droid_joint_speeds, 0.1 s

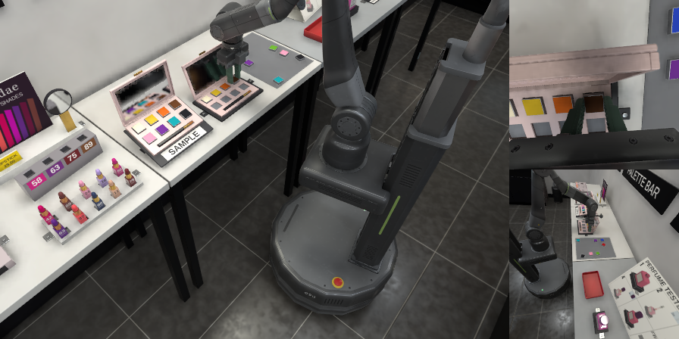R joints -2 28 92 0 60 16, 508 -47 889, 0 0 -100, -24 -97 0, 28. Torso joints 353. Camera -49 921 1708, 28 -58 -77, -89 -45 1

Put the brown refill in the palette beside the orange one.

[0.00, 0.00, 0.00, 0.00, 0.00, 0.00, 0.61, 0.000]
